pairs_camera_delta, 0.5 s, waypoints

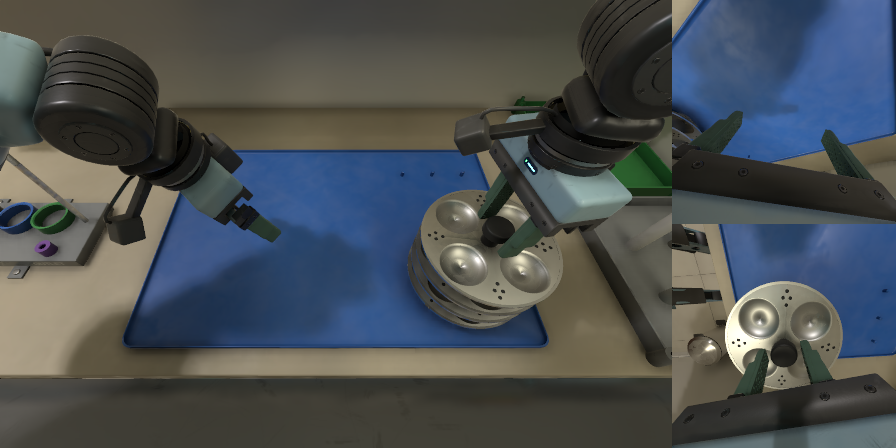R 196 6 351, -1 56 83, -16 -82 56, 45. L -129 -23 417, 24 33 91, -71 -58 39, 110. Base. Head 0 56. Camera 442, 0 -56 -83

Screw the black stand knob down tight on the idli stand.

R: position x=+0 y=-1 z=-1 rotation rx=+0.5 ry=-33.5 rz=-49.4 | L: position x=+0 y=+0 z=+0 | base forward=+0 left=+0 turn_left=+0.0
